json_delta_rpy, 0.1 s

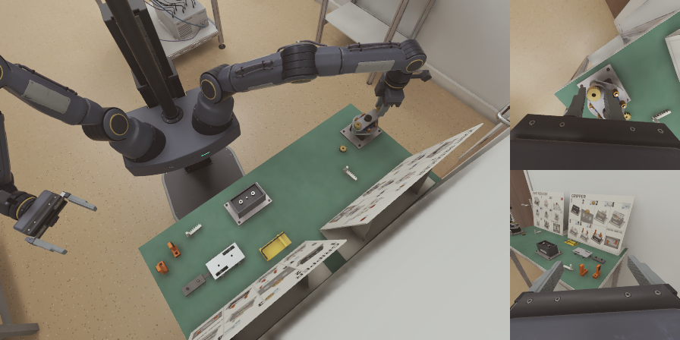R 406 -312 213, 68 71 -20, 73 -67 11, 110. L 364 679 102, 0 -1 -100, 90 -44 0, 31. Base. Camera 777 53 890, -43 15 -89, 41 91 -4

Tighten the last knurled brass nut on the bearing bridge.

{"left": {"grip": 0.00}}
